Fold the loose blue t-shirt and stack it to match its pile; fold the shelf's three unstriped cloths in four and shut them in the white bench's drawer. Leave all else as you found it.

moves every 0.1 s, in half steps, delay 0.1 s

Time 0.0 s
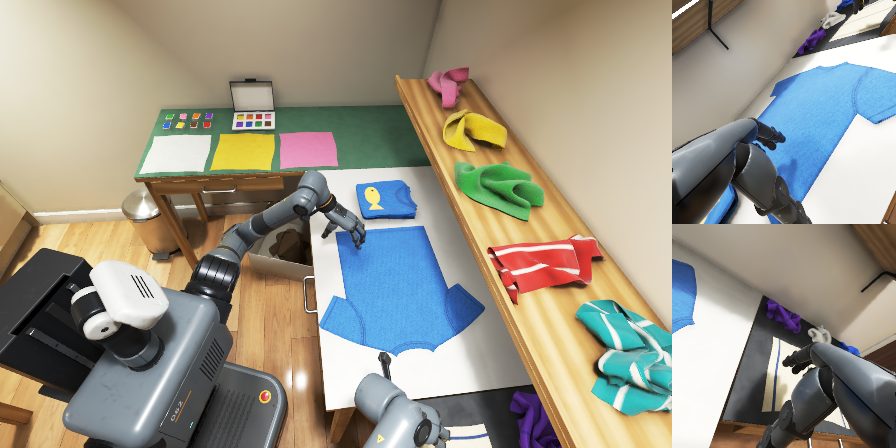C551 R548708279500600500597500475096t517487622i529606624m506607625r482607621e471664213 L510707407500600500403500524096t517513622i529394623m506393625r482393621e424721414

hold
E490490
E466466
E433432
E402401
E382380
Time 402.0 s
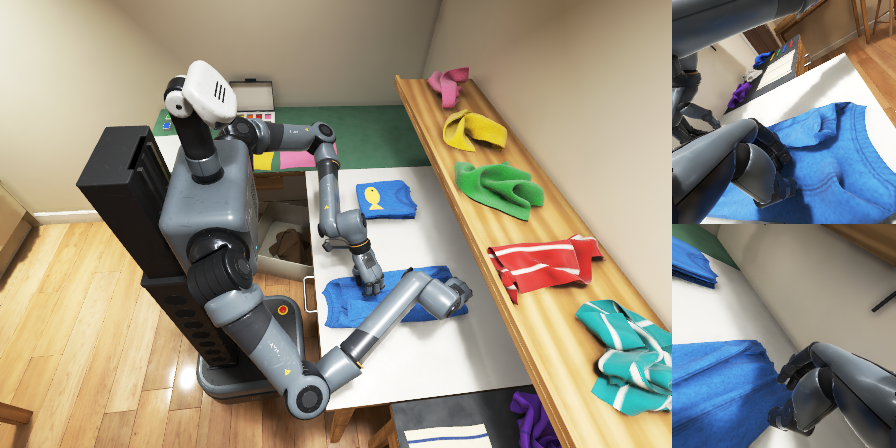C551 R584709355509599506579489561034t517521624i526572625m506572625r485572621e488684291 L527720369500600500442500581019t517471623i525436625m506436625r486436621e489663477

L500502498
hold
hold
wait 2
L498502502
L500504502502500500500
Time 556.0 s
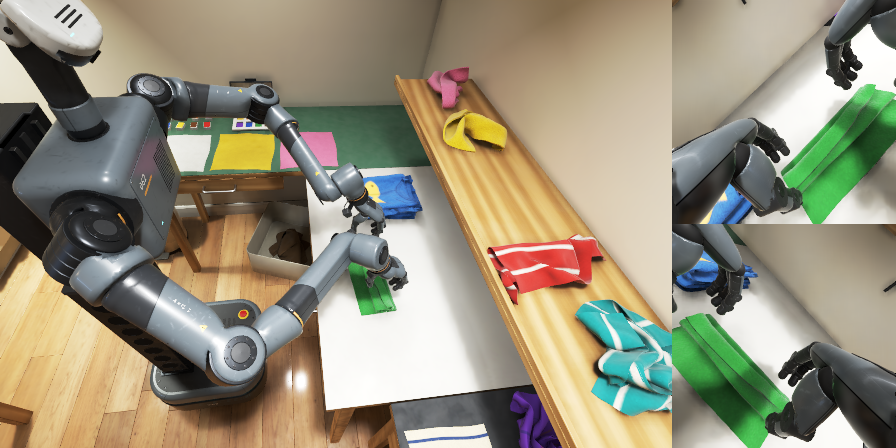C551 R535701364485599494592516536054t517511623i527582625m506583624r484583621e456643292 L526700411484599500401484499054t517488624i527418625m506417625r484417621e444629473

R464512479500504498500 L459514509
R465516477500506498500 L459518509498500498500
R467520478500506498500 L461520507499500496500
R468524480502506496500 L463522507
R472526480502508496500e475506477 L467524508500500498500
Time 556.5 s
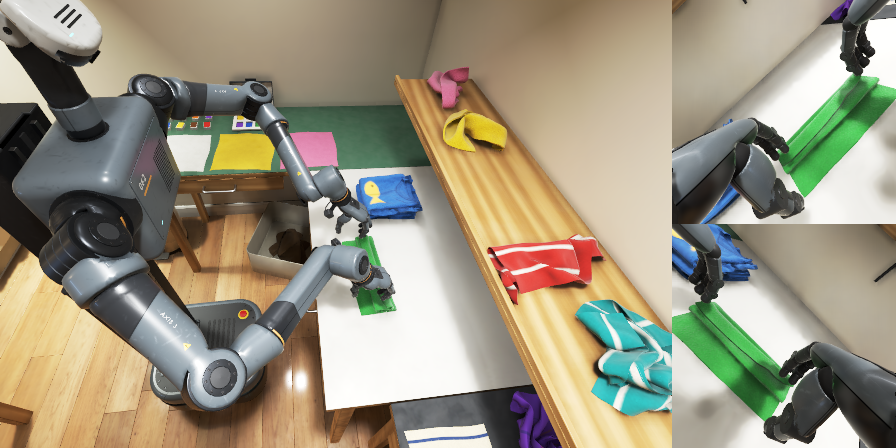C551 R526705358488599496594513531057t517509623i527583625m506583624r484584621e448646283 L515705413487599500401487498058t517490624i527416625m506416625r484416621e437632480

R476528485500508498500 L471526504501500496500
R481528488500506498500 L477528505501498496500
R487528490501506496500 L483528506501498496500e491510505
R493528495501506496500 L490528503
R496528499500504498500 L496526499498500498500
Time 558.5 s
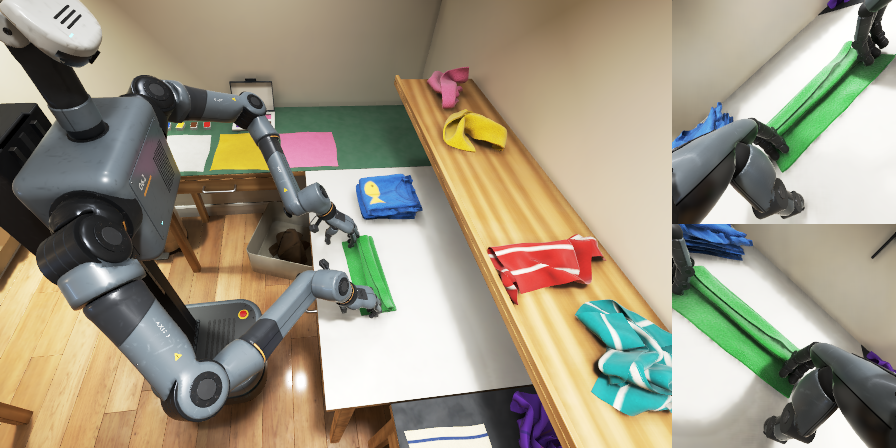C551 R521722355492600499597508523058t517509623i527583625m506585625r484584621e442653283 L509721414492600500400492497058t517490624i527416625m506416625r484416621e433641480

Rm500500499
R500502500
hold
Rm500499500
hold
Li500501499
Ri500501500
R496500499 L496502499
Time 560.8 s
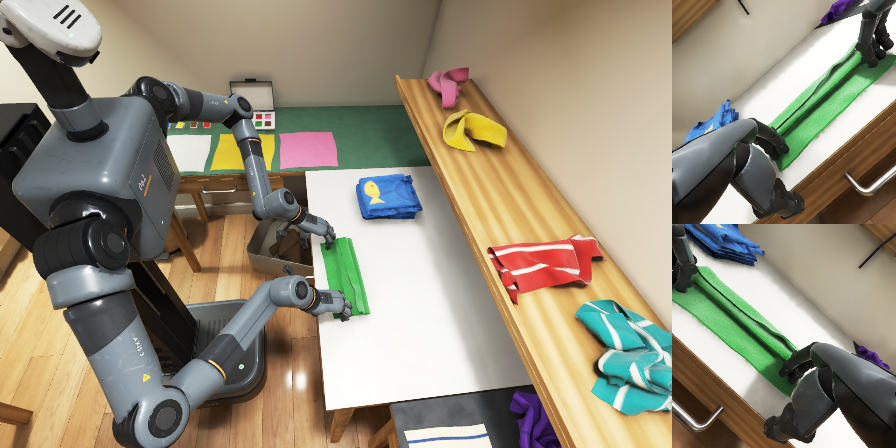C551 R499723352502600500597499523058t517509623i527584625m506584624r484584621e425655273 L489723412506600500400506497058t517491624i527417625m506416624r484416621e420647486

R486506498504500486500 L492504499502500484500
R490506499504500484500i500499500 L494506499500500484500
R492506497504500482500 L494506499498500484500
R494506497504500482500 L494504499500500484500i500499500
R494506499504500482500 L494506499500500484500
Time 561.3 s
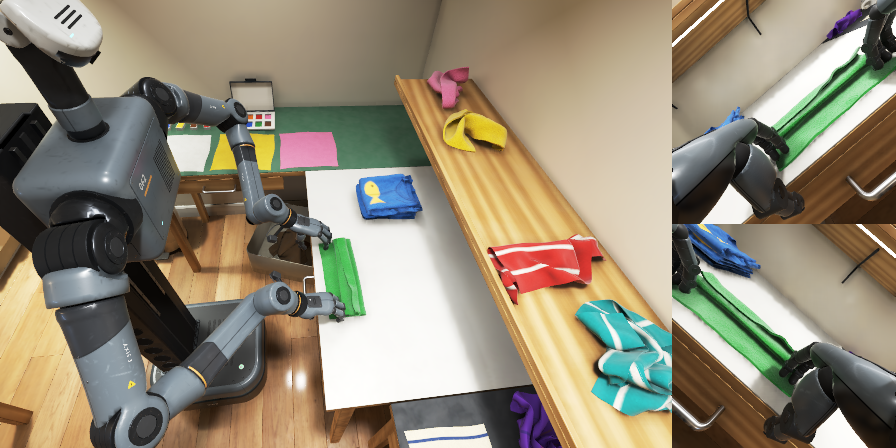C551 R496725351517599504596483523057t517509623i527584625m506584624r484584621e416659272 L488724412521598501402521497058t517491624i527417625m506416625r484416621e415651487

R496506499504500482500 L496506499500500482500
R496508499504500482500m500501500 L496506499500500482500
R494510499504500482500 L496506499500500482500
R496510499504500482500 L496506499500500482500
R496512499504500482500 L496506499500500484500
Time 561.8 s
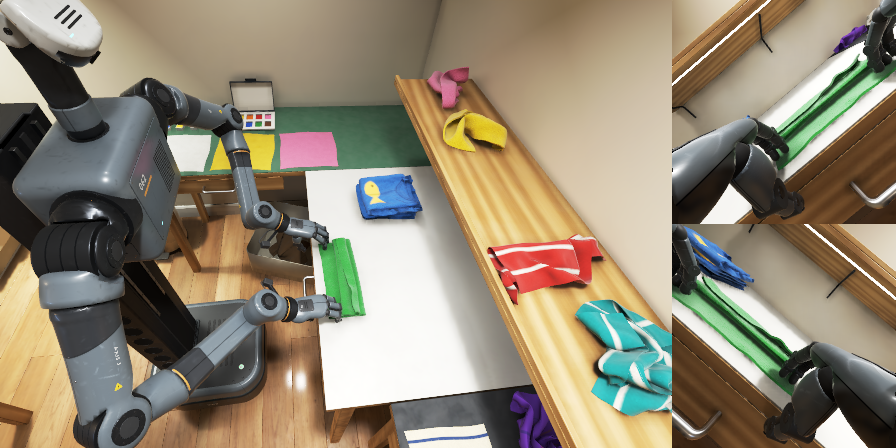C551 R496726351533594508592466522058t517509623i527584625m506584624r484584621e406663274 L488725411537593502407537497058t517491624i527416625m506416625r484416621e411655485

R496510498504500482500 L496506499500500484500
R494506499504500482500 L496504499500500484500
R494504499504500482500 L494506499500500484500
R494506499504500482500 L494508499500502484500
R494506499504500484500 L496508499500500484500
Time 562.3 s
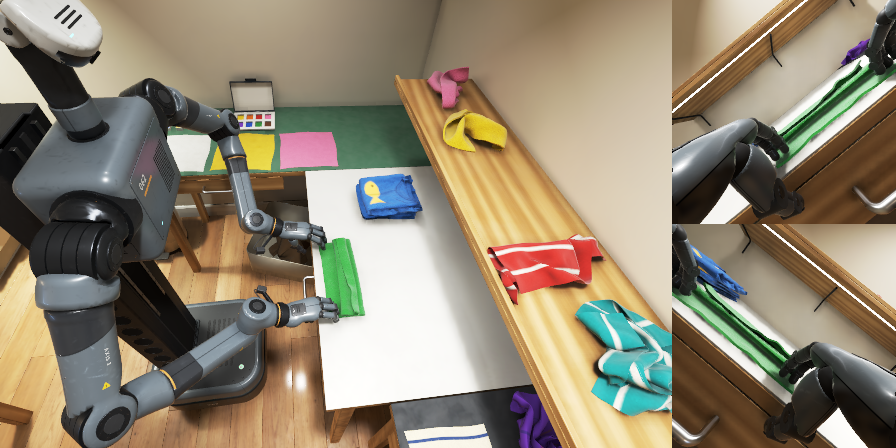C551 R495728351548587511584450520058t517509623i527584625m506585624r484584621e398667277 L487727411551586502414551498058t517491624i527416625m506416625r484416621e408659484

R496504499504500484500 L496508499500500484500
R496504499504500484500 L494506499500500486500
R494504497504500486500 L494506499500500486500
R494504499504500486500 L494506499500500486500
R496504499504500486500 L494506499500500486500
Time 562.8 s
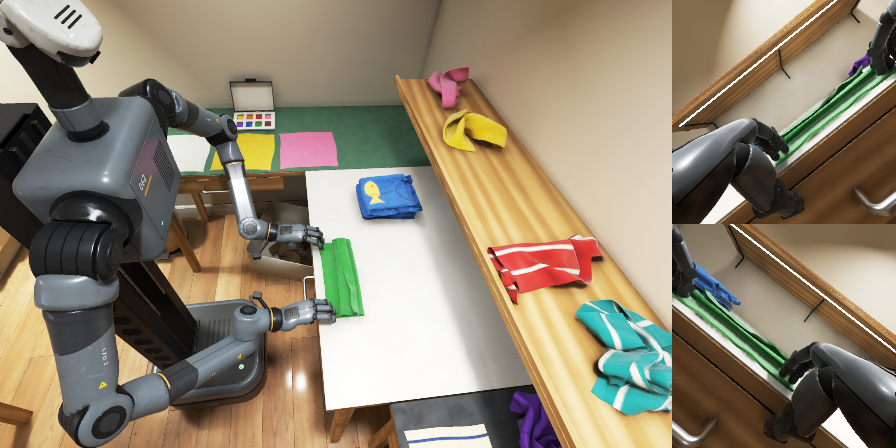C551 R494729351560579514577438518058t517509623i527584625m506585624r484584621e397667277 L486728411563578502422563497058t517491624i527416625m506416625r484416621e407662481

R496506499504500486500 L496506499502500488500
R496506499504500488500 L496504499501500490500
R494504499501500490500 L496502499500500488500
R496502499501500490500 L496504499499500490500
R496502499501500490500 L496504499501500492500
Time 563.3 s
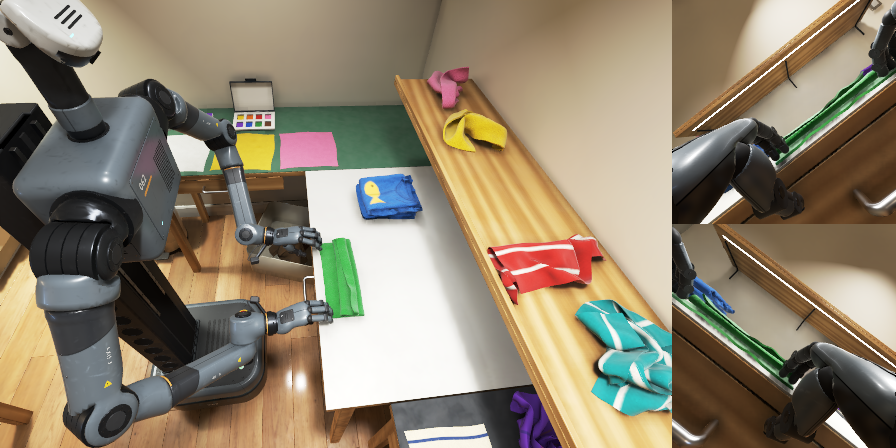C551 R493730351569571516569430516058t517509623i527584625m506585624r484584621e399668278 L485729411571570503430571498058t517491624i527416625m506416625r484416621e406664479

R496502501503500490500 L496504499501500492500
R498504502 L498506500499500494500
R500502500500500498500 L498504500499500496500
hold
hold
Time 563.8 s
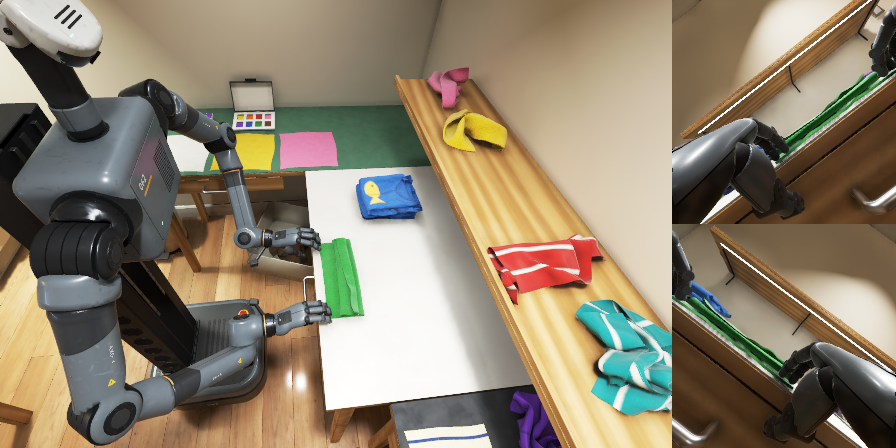C551 R492730351572567517566426515058t517509623i527584625m506585624r484584621e400668278 L484730411575567503434575497058t517491624i527416625m506416625r484416621e406665477

hold
R498500500500500498500t500506500i499495500m500495500r500495500 L500500500500500498500t500495500i500505500m500505500r500505500
R496500499501500492500t500511500i499489500m500490500r501490500 L498498500501500494500t500489500i499510500m500511500r501510500
R494500499503500490500t500512500i499488500m500488500r501488500 L494500497501502490500t500488500i499512500m500512500r501512500
R494500501504500488500t500503500i500498500m500499500r500495500 L494500497501502490500t500498500i500502500m500501500r500506500
R494502501502500488500t501514498i499492499m500497500r500496500 L494502499499500490500t501487498i499509499m500505499r500505500
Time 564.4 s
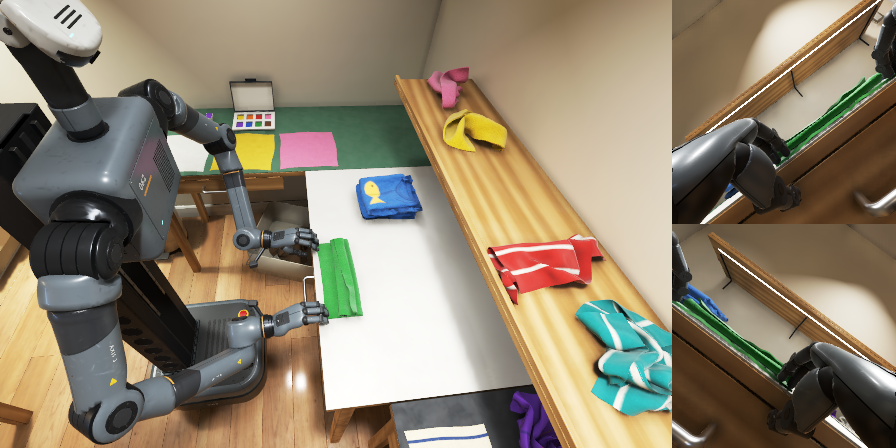C551 R492729351577562518560421514038t517520624i526575625m506575625r485573621e400668279 L484729410579562503438579499040t517481624i526424625m506424625r485427621e406666476

R494502499501500490500t500501500i500496500m500496500 L494502499499500490500t500499500i500505500
R496500499501500490500t500502500m500495500 L496500499501500490500t500497500m500505500
R494502499502498488500t500504499i500495499m500498499r500496500 L494502499501500490500t501490498i499509498m500505499r500504500
R494502501504498488500t502519495i499488497m500495498r500496500 L494502499500500488500t500501500i500503499m500501500r500500499
R494502501503500490500t500501500i500497500m500499500r500498500 L494502499500502488500m500502500r500499500
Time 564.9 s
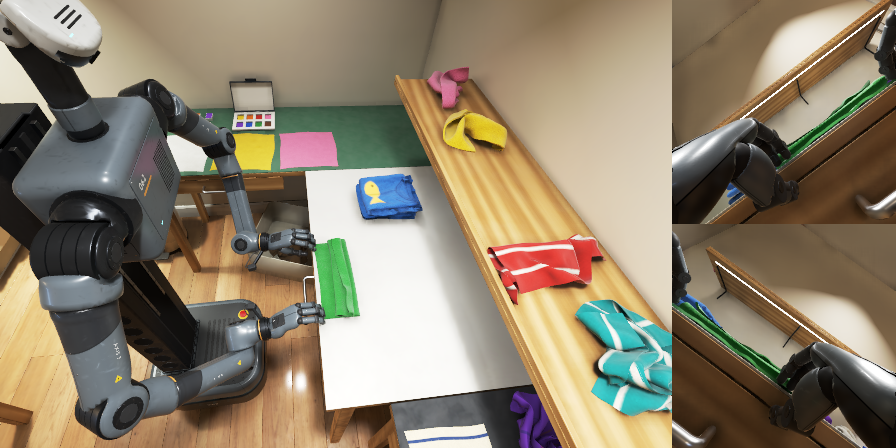C551 R490729351583552520551415512024t517530622i526570624m506572624r485569621e402670281 L482729410585553503447585499026t518472622i526429624m506428624r485431621e405668473

R494502499501500490500t499493502i500501501r500502500 L494502499501502490500t499506501r500498500
R494502499501500490500i500503501m500501501 L496500499501500490500i500501500
R496500499501500490500 L496500499501500492500
hold
hold
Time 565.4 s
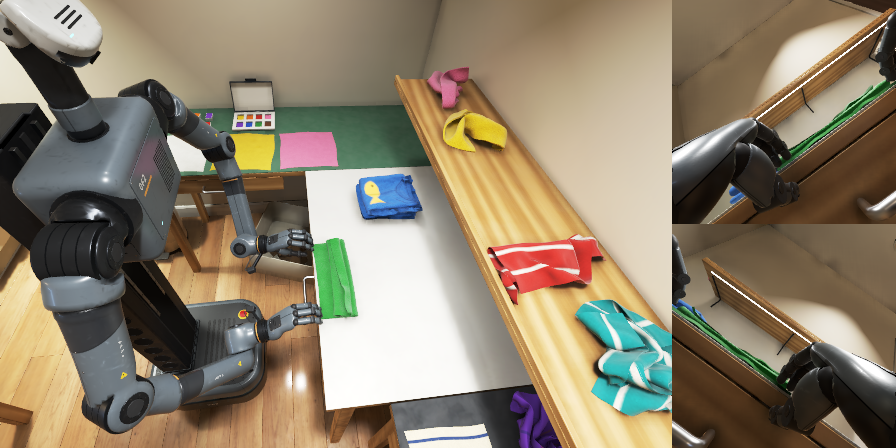C551 R489729351587545521544411511032t516523624i526572625m506571624r485571621e402671283 L481729410589546502454589500032t517477623i526429624m506429625r485429621e405670471

Ri500499500
hold
R502498500500500502500t500496500i500503500m500503500r500504500 L502498500t500505500i500495500m500495500r500495500
R504492501499500508500t500491500i501509500m500509500r499510500 L502492500499500506500t500511500i501489500m500489500r499489500
R504488501498500512500t500488500i501511500m500511500r499512500 L504488501498498512500t500511500i501489500m500489500r499489500
R504488501498500514500 L506488501498498512500t500508500
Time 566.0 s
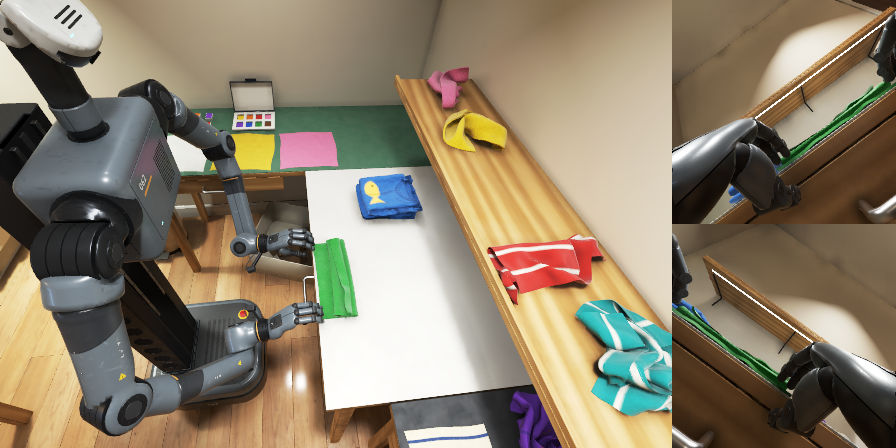C551 R490728351584550521548413512046t516515624i526579625m506579625r485579621e401670281 L482727410586550503450587499049t517486624i527420625m506420625r484420621e405669473

R506490499498500514500 L506492501498500512500
R510494499496500514500 L510496503500500514500
R512498502496500516500 L512496502500500516500
R516498502496500518500 L516498502500500518500
R516500502496500518500 L516500502500500518500
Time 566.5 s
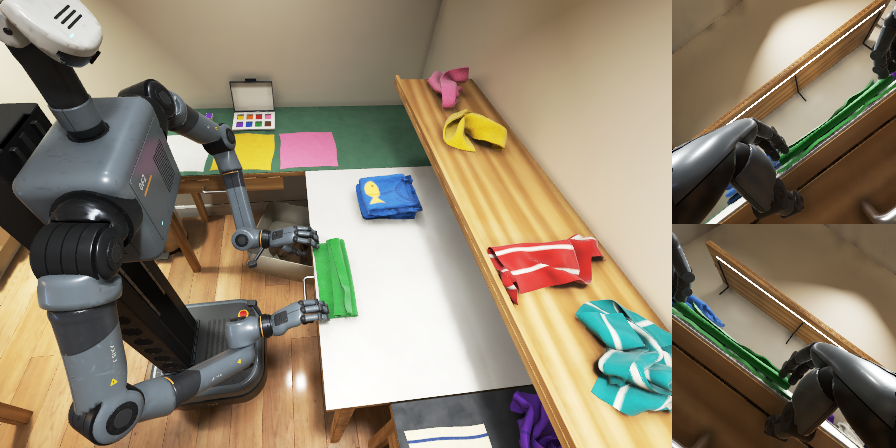C551 R493727351576563518561422514055t516510624i527582625m506583624r484583621e400668278 L485727411578562502438578498055t517489623i527417624m506417625r484417621e405665477

R514502502496500518500 L514502502500500518500
R510502499496500518500 L510502501500500518500
R504504499498500512500 L504504501498500512500
R500506500499500508500 L500506500499500508500
R500508500497500508500 L500508502501500508500
